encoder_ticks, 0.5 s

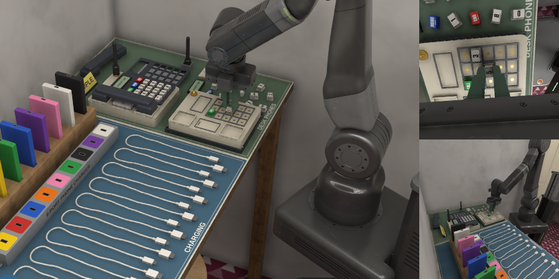R joints -19 19 114 -11 47 95, 407 21 60, 5 -13 -99, -93 -37 0, 12. Torso joints 373. Base. Camera -466 1027 1013, 53 -57 -63, -71 -70 3
1827,2265,3343,1923,2585,3128,12,373,0,0,2048

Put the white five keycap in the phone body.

1827,2277,3349,1920,2566,3134,27,373,0,0,2048
